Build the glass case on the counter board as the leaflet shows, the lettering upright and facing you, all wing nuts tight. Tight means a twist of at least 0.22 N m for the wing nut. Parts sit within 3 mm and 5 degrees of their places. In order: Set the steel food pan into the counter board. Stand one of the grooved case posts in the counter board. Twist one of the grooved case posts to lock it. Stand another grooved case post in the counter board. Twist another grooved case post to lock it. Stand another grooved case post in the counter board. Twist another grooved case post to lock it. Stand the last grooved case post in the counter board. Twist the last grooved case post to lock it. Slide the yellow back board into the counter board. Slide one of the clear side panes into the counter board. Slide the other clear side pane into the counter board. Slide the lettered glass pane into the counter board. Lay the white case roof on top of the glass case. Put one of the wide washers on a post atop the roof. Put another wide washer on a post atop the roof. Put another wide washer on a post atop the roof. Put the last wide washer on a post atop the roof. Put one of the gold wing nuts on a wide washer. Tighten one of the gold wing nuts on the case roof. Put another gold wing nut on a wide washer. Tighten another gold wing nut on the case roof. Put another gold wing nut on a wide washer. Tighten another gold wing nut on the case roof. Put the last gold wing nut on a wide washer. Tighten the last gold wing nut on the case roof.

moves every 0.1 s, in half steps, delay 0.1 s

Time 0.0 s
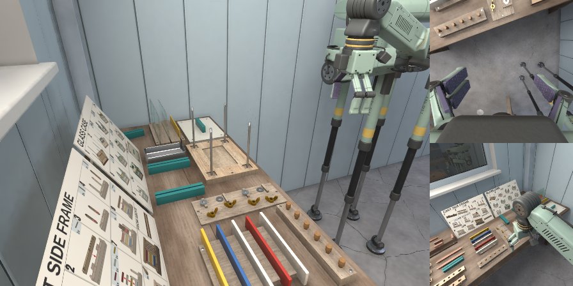C527 R590557420500600500495500600120e660531466

hold
R500494500
R500480500e500482500
R500466500e500466500
R500462500e502460499
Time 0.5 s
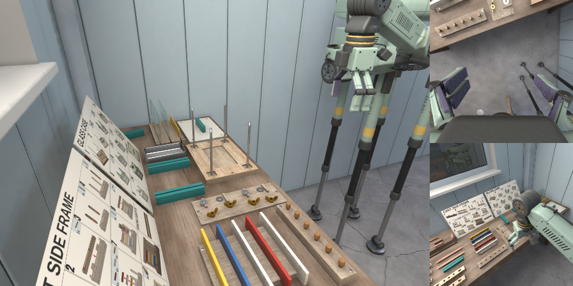C527 R590555420500600500495500600120e660530466

R500474500e502470499
hold
R500498500
hold
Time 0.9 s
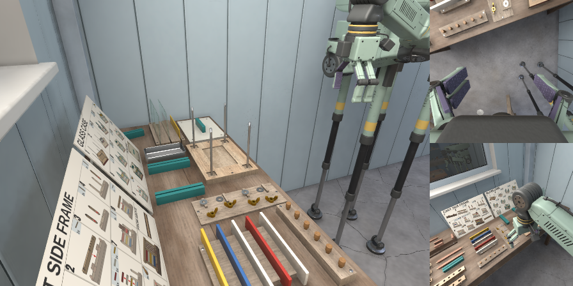C527 R590550420500600500495500600120e660523466

hold
hold
B501500501
B507501505
B518502512
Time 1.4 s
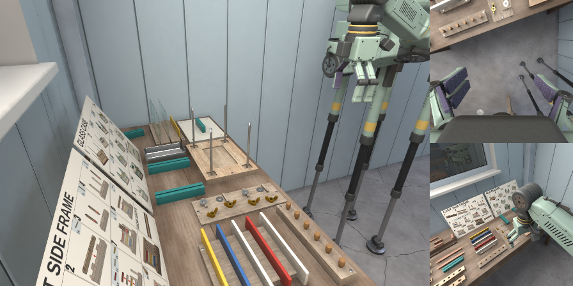C527 R590550420500600500495500600120e660523466

B532503520
B544505529
B553506535
B560508540
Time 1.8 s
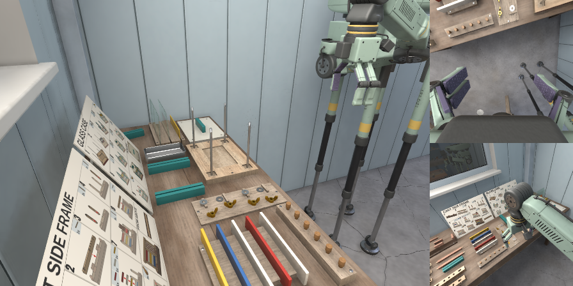C527 R586549413500600500490500600120e653523462

B565508542
B565508543
B564508543
B561508541
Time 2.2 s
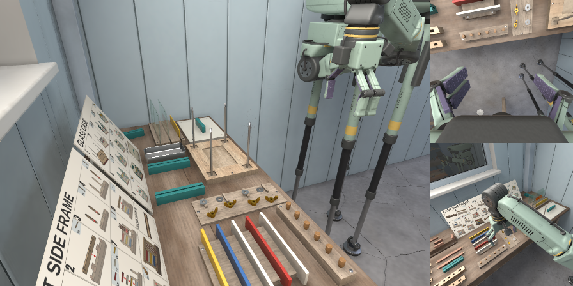C527 R578550397500600500480500598120e638523452

B556508537
B546506530
B535504523
B524502516
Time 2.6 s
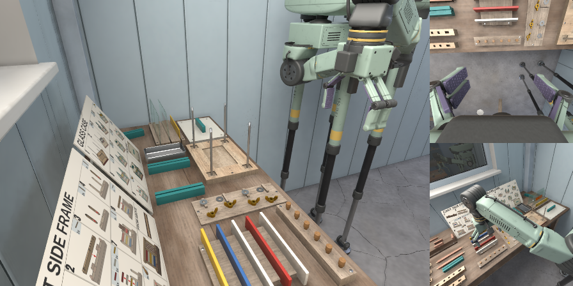C527 R571550378500600500468500595120e626523442

B511501508
hold
hold
hold
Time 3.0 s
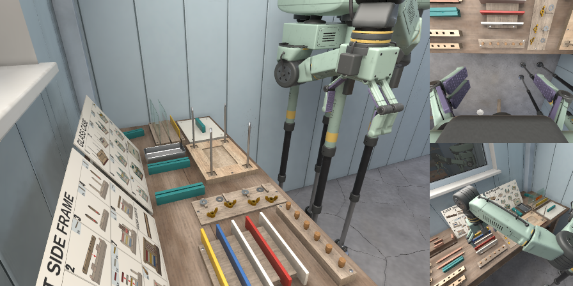C527 R571550374500600500465500594120e623523439

hold
hold
hold
hold
